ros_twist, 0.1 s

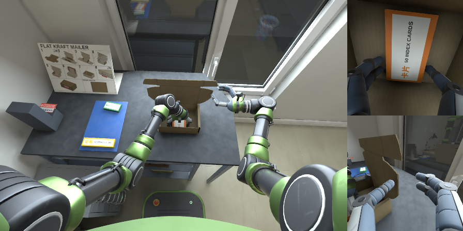R 632 -227 1016, 72 69 -11, 70 -70 13, 46, tips 0 -32 146, 12 31 147, -12 31 147. L 534 -32 839, 0 0 -100, -3 -100 0, 89, tips 0 53 145, 12 -54 147, -12 -53 146. Base. Head 0 60. Camera 101 -2 1699, 50 0 -87, 0 -100 0

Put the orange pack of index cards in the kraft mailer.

right_twist: {linear: {x: 0.003, y: -0.001, z: -0.003}, angular: {x: 0.00, y: 0.00, z: 0.00}}
right_gripper: {position: 0.046}
right_thumb: {thumb_x: 0.000, thumb_y: 0.000, thumb_z: 0.000}
right_index: {index_x: 0.000, index_y: 0.000, index_z: 0.000}
right_middle: {middle_x: 0.000, middle_y: 0.000, middle_z: 0.000}
left_twist: {linear: {x: 0.000, y: 0.001, z: 0.090}, angular: {x: 0.00, y: 0.00, z: 0.00}}
left_gripper: {position: 0.090}
left_thumb: {thumb_x: 0.000, thumb_y: 0.000, thumb_z: 0.000}
left_index: {index_x: 0.000, index_y: 0.000, index_z: 0.000}
left_middle: {middle_x: 0.000, middle_y: 0.000, middle_z: 0.000}
cmd_vel: {linear: {x: 0.000, y: 0.000}, angular: {z: 0.00}}
head: {pan: 0.00, tilt: 0.00}
